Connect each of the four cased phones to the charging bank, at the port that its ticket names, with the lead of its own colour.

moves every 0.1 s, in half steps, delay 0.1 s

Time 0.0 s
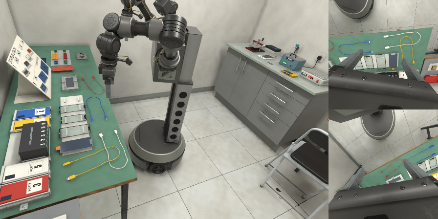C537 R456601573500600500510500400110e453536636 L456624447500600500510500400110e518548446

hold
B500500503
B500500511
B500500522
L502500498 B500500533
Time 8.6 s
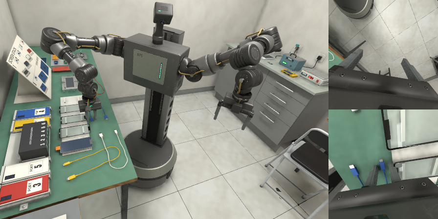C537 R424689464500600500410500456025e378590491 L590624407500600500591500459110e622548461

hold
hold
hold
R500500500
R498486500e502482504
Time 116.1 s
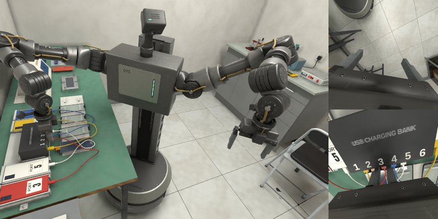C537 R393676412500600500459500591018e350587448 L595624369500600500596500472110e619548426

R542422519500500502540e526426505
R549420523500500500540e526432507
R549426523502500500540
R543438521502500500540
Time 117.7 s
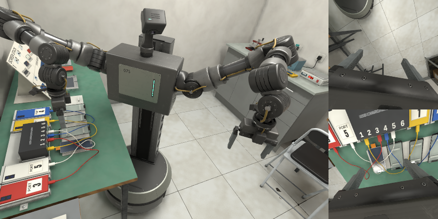C537 R409651418500600500459500591110e359563450 L595624369500600500596500472110e619548426

hold
hold
hold
hold
hold
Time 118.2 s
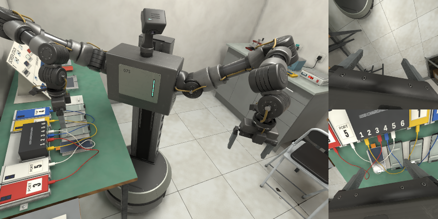C537 R409651418500600500459500591110e359564450 L595624369500600500596500472110e619548426

done
